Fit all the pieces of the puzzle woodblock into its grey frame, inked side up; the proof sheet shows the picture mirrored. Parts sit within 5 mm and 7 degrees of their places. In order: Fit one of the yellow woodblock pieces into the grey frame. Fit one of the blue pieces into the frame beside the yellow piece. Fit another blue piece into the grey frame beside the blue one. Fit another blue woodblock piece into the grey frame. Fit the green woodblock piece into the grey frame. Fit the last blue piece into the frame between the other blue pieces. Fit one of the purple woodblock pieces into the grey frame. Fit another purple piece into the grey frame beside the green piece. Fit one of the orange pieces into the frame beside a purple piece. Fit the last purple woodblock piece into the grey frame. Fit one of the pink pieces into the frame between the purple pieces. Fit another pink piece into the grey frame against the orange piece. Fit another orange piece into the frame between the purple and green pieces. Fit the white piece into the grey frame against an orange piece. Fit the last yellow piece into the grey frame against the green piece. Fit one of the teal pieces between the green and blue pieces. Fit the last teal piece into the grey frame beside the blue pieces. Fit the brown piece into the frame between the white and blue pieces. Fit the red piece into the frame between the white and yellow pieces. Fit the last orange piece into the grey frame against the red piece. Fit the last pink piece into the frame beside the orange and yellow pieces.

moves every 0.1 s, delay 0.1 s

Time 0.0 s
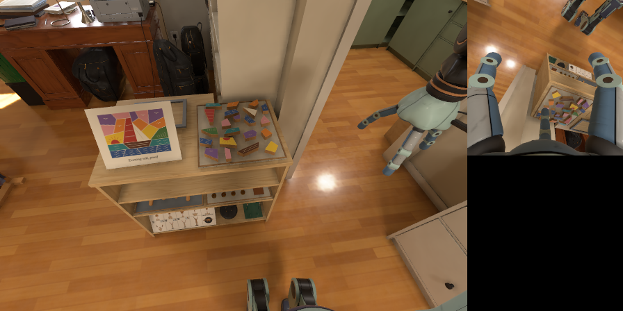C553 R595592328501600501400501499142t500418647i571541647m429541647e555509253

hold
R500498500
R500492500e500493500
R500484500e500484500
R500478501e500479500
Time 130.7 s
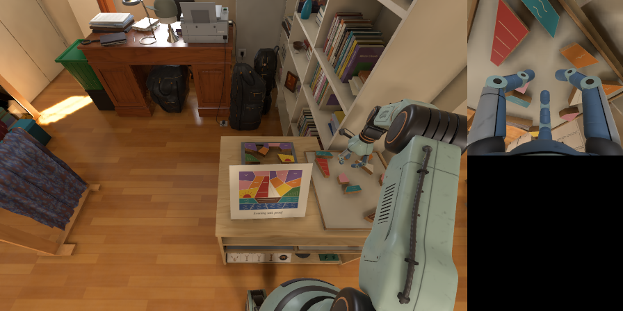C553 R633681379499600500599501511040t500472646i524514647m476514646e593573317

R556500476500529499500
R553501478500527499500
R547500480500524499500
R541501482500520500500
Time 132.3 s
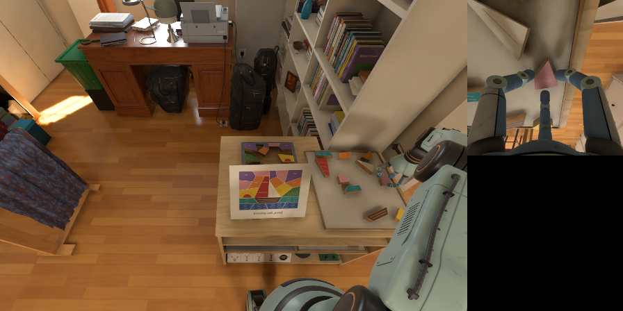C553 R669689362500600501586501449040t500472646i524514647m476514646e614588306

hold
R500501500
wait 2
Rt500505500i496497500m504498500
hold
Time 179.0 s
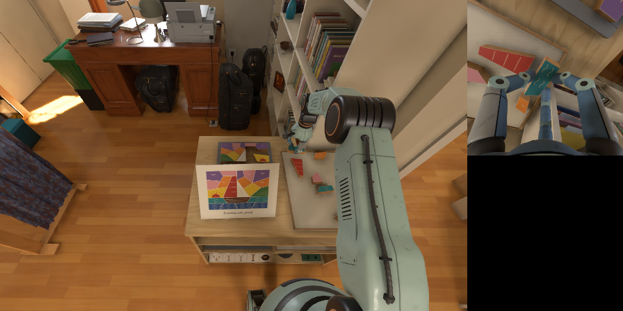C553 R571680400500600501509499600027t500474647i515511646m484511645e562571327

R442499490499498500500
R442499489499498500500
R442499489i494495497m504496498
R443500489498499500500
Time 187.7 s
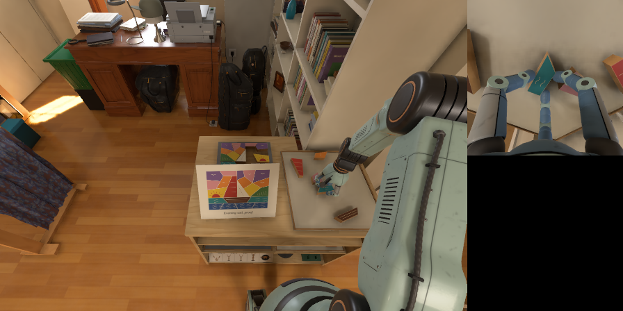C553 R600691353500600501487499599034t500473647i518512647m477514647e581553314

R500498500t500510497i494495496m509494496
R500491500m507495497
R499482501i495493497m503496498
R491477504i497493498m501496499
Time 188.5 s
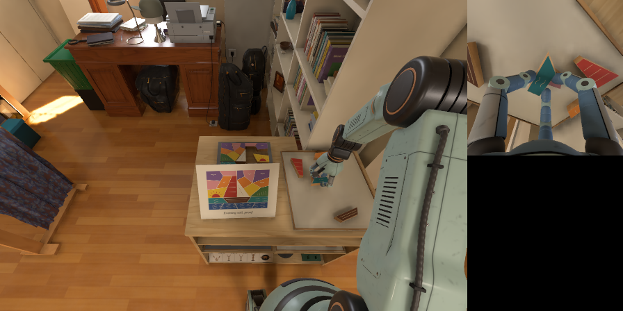C553 R588680359501600500491500600028t500475647i515512645m482512645e574546312

R449500526499504500500
R449500525499504500500
R449500525499503500500i500492498
R449500525500503501500
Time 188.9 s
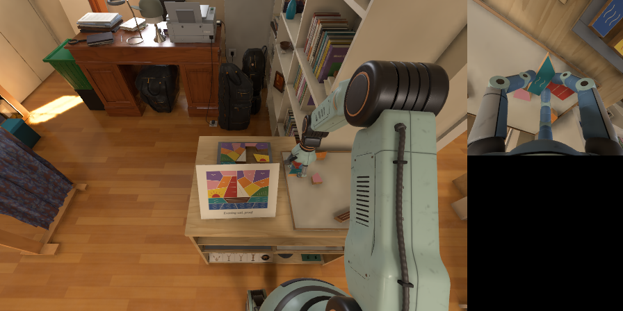C553 R566679370501600498497502600028t500475647i515511646m482511645e561549317

R450501525500502501500
R455501523500502500500
R460501520
R466500517i500494499m499494499
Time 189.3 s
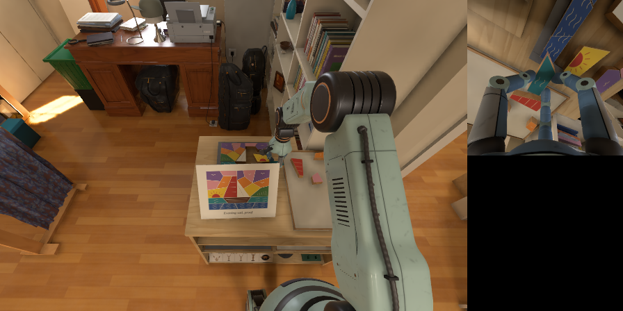C553 R545680380501600497500503600028t500474647i516510645m482511645e549556321

R472501514
R482506509500501501500
R489510505
R496507502
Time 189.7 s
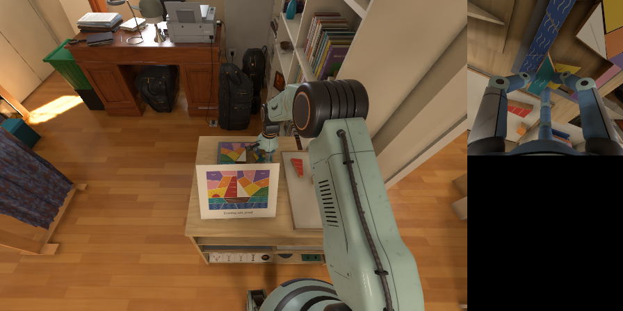C553 R535681386500600497501503600028t500474647i516511645m482511645e542561323

hold
hold
hold
R500501500i501494499m499495499
R500503500t500508497i501495500m498496500
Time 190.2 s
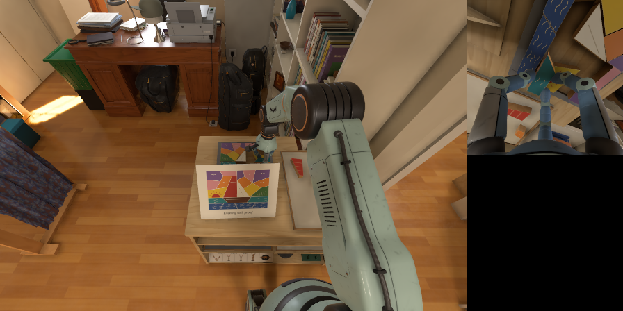C553 R534682386500600497501503600028t500474647i516511645m482511645e542563324

R501505500500501500500t500507497i502496500m498497500
R501505499t500507498
R500505499m498498500
R500506500t500507498
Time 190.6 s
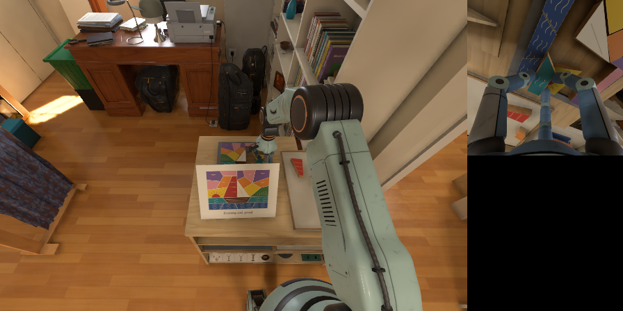C553 R534684386500600497502503600029t500474647i516511646m482511645e542564324

R500505500i502497500
R500503500t500506498
R500502500
R500502500
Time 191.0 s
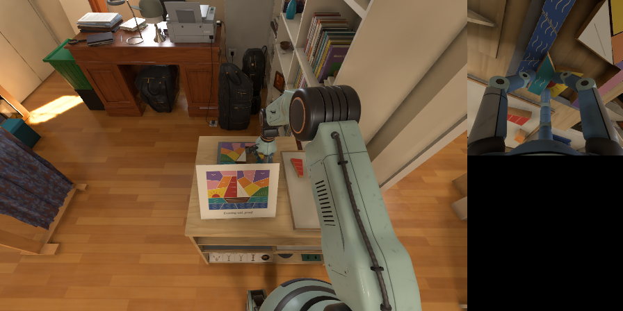C553 R534686386500600497502503600030t500474647i516511646m481512646e542565325

hold
Rm498498500
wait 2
Rt500504499i501498500m499498500
Rt500501500i500499500m500499500
Rt500499500i501501500m499500500
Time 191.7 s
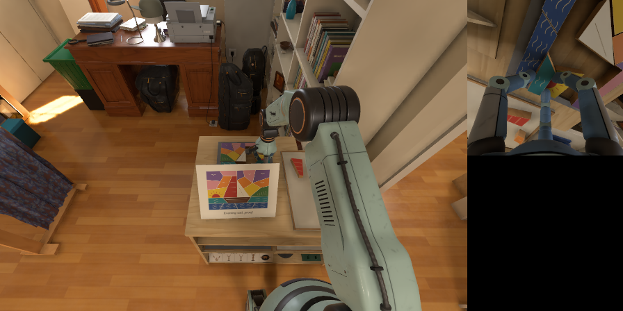C553 R534687386500600497502503600030t500474647i517511646m481512646e542565325

Rt500497500i503502500m497502500
hold
hold
Rt500500499i504501500m499500500
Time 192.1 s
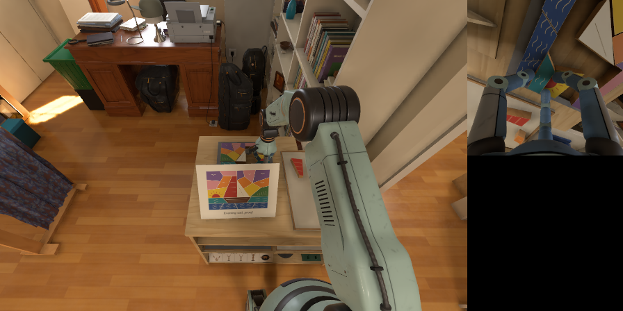C553 R534687386500600497502503600035t500471647i518513646m479513646e542565325

Rt500501499i504501500m499500500
Ri504501501m499500501
Rt500501500
Rm499500501
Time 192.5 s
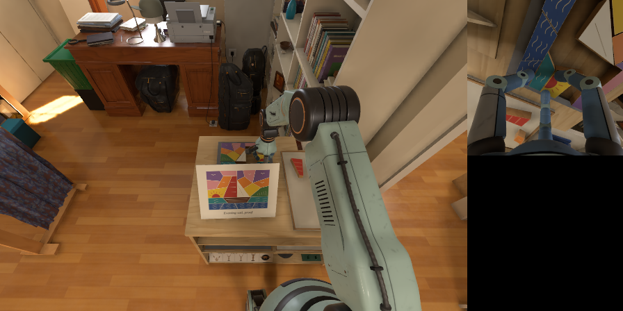C553 R534687386500600497502503600039t500472647i523514646m477514646e542565325

Ri501500500m499500500
hold
R501498499t500499500i503500500m498501500
R504490498
R510483496500499500500i501501500
R524486490500497500500
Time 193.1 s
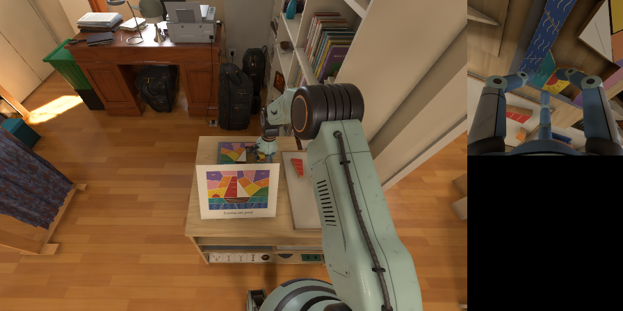C553 R536684385500600497502503600042t500471647i525514647m475515647e542564324

R537492484500495500500
R547497477500494500500
R551499471500493500500
R551499467500493500500
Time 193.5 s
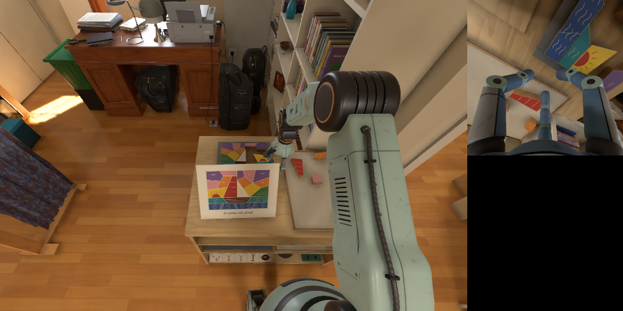C553 R553681377500600498494502600042t500471647i525515647m475515647e550555321

R550499464501493500500
R550499462501493500500
R549500460500493500500
R547500459500493500500
